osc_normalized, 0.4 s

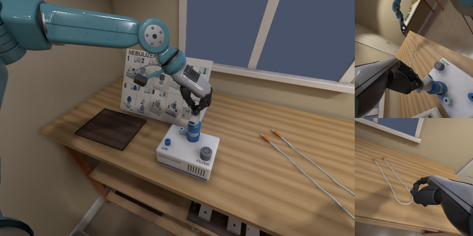R 384 -438 142, -2 37 -93, 96 -26 -12, 0, tips 33 78 94, 28 110 121, 5 40 64. L 497 132 218, 26 1 -97, -4 100 0, 0, tips 15 -44 123, 25 -50 125, 6 -49 124. Base. Head 24 41. Camera 143 34 496, 69 31 -66, 41 -91 0

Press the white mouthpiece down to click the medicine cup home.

[0.000, 0.000, 0.000, 0.000, 0.000, 0.000, 1.00, 0.000, 0.000, 0.000, 0.000, 0.000, 0.000, 0.000, 0.000, 0.000, 0.001, -0.004, -0.054, 0.000, 0.000, 0.000, 1.00, -0.008, 0.030, 0.015, 0.000, -0.010, 0.011, 0.002, -0.006, 0.010, 0.000, 0.000, 0.000, 0.000, 0.000]
